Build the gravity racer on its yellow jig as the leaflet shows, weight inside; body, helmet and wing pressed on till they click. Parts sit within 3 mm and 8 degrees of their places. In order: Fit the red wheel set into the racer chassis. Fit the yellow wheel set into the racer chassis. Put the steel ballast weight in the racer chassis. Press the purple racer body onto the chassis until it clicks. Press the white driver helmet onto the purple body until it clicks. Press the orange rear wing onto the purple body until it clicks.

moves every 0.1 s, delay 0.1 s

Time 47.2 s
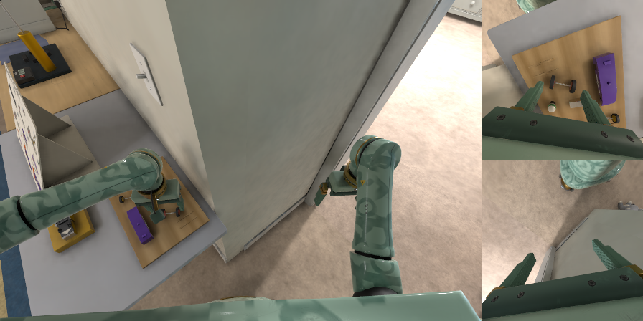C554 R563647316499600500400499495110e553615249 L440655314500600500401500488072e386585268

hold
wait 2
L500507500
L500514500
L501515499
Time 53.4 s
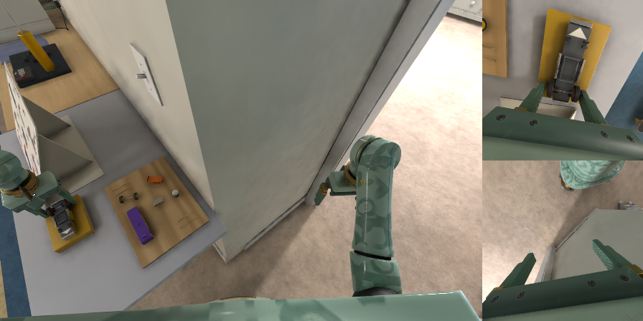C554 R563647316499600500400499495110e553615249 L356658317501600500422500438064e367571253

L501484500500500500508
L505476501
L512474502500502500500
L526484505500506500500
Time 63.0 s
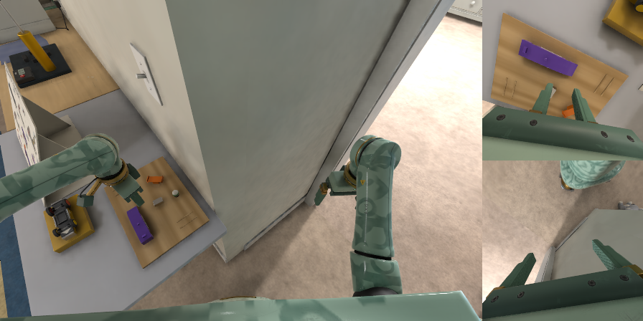C554 R563647316499600500400499495110e553615249 L419649321500600500427500568038e377578264

L519507508500516500500
L511510504501509500500
L504512501501503500500
L501509500
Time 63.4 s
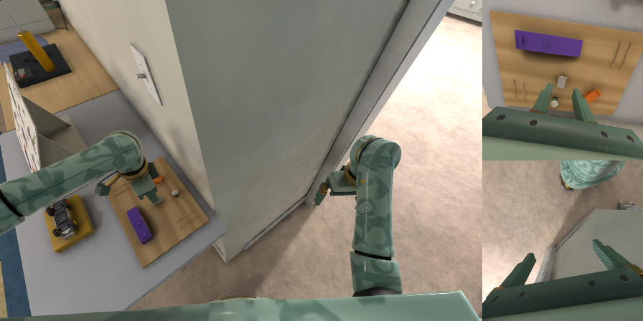C554 R563647316499600500400499495110e553615249 L428652324500600500447500585038e384582269

L500505500500500500500
hold
hold
hold
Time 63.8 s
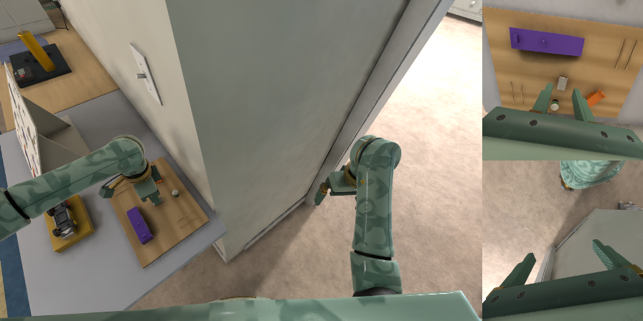C554 R563647316499600500400499495110e553615249 L428655324500600500447500585038e385583269

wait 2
L500504499
L500509499
L500513499
L500515499
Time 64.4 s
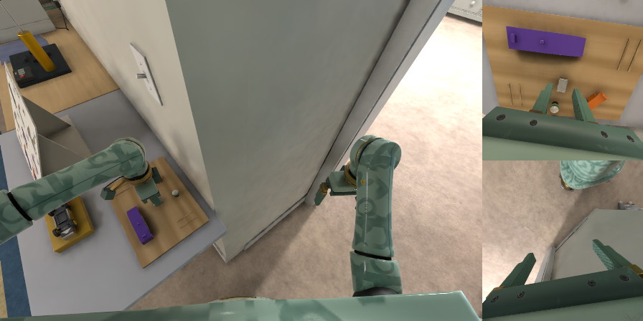C554 R563647316499600500400499495110e553615249 L428658324500600500447500585038e385584269

L500513499
L500509499
L501505500
L500503500500500500470
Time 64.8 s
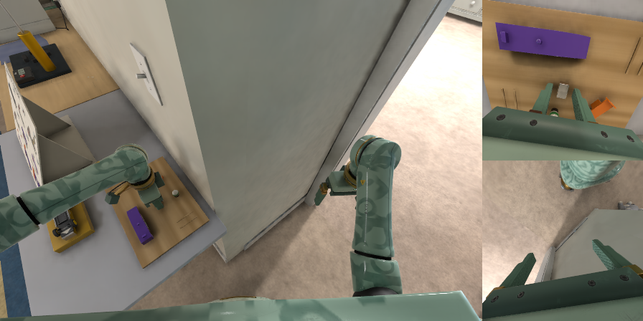C554 R563647316499600500400499495110e553615249 L428663324500600500447500585038e387586268

hold
hold
hold
L500499500
L500492500
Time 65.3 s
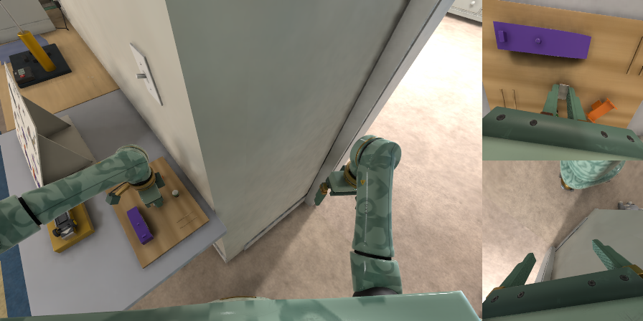C554 R563647316499600500400499495110e553615249 L428664324500600500447500585017e387586269

L500484499
L499474499500501500500
L496467499500502500500
L485474496499509500500
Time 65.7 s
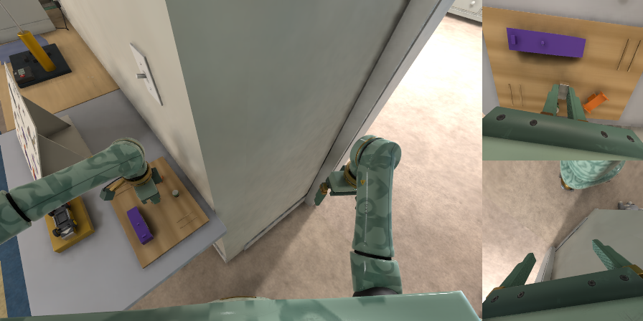C554 R563647316499600500400499495110e553615249 L427655324500600500448500585017e385584269

L472486493499517500500
L459493490500526500500
L450495488500532500500
L445495487500535500500
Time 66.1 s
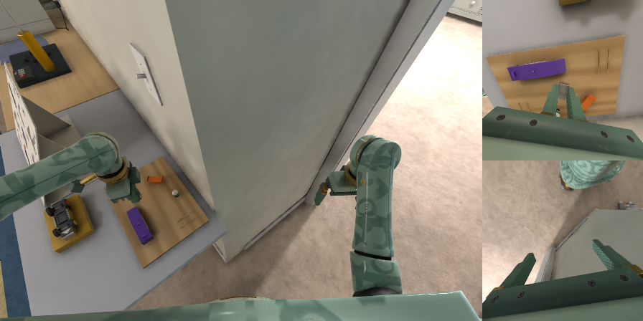C554 R563647316499600500400499495110e553615249 L413649321500600500477500597017e376577264

L444495486499536500500
L444496486500536500500
L444496487500535500500
L447495487500534500500
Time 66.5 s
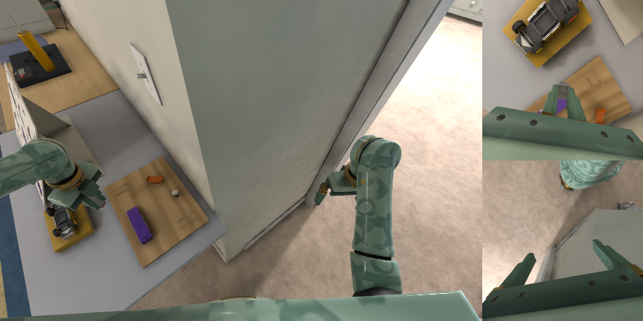C554 R563647316499600500400499495110e553615249 L389647315500600500530500595017e366569252

L452496488500531500500
L460497490500526501500
L467498492500522501500
L474502494500517500500
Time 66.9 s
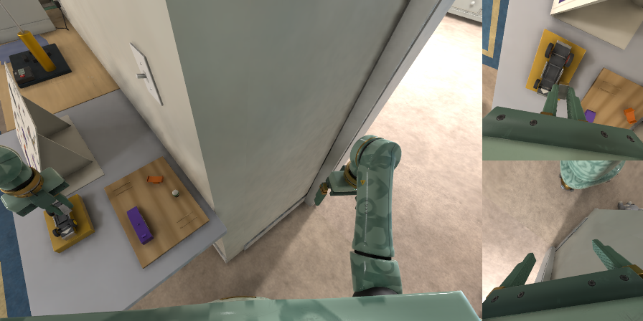C554 R564647316499600500400499495110e553615249 L369646310500600500567500574017e361563245

L482507496500512500500
L490510498500507501500
L496510499
L500508499
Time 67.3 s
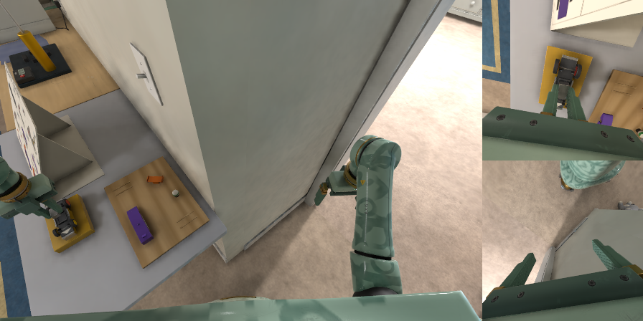C554 R564647316499600500400499495110e553615249 L362649309500600499578501562017e361563244

L501505499
hold
L500500500
hold
hold
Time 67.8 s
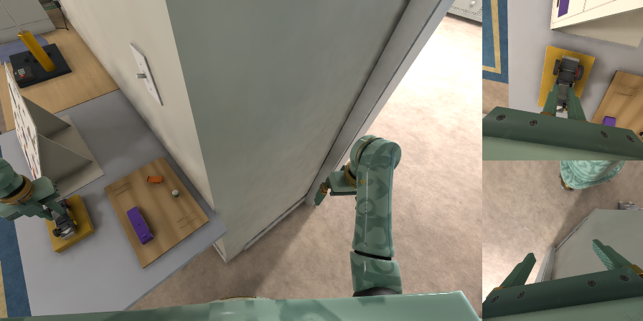C554 R564647316499600500400499495110e553615249 L362652309500600499578501562017e362564244

hold
L502500499500501499500
L503502499
L503503498
L503503498
L502504499501500500500
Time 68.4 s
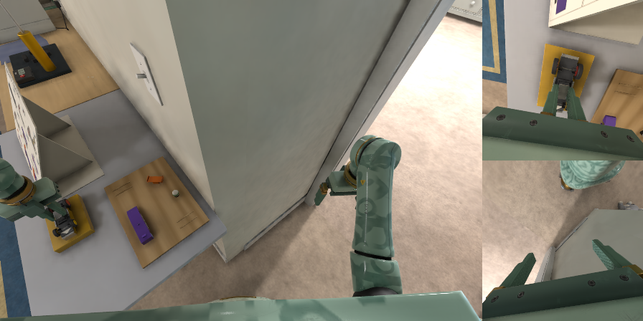C554 R564647316499600500400499495110e553615249 L363652309501600499579500562017e362565244

L501505500
L499503500
hold
L498502498
